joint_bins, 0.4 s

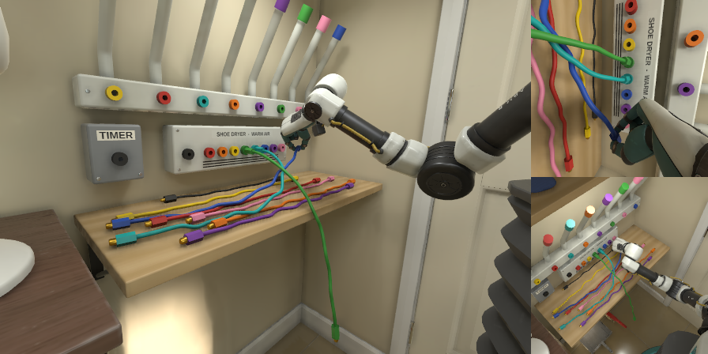R joints 29 33 100 -1 -79 -23, 545 -525 910, 3 -72 -69, 99 9 -5, 5, tips 13 30 124, 17 55 126, 6 45 62, -10 43 56, -22 42 51. Torso joints 255. Base. Camera 328 265 979, 37 -91 -20, -92 -38 3

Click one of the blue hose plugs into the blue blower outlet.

102 171 149 201 166 124 0 130 138 120 131 120 120 128 128 128 128 128 128 128 128 128 128 128 128 128
